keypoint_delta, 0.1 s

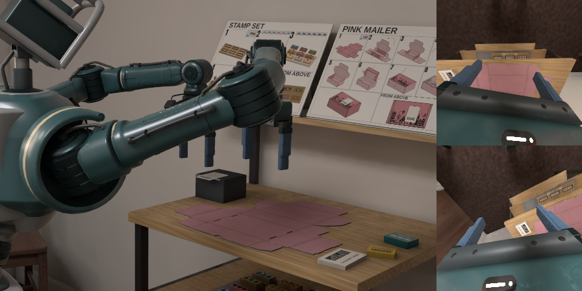R 101 286 1410, 0 100 0, -54 0 84, 110. L -48 346 1700, 0 100 0, -54 0 84, 110. Base. Camera 567, 0 18 98, 100 -2 0

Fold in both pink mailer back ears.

R500500500 L500500500 B502500501
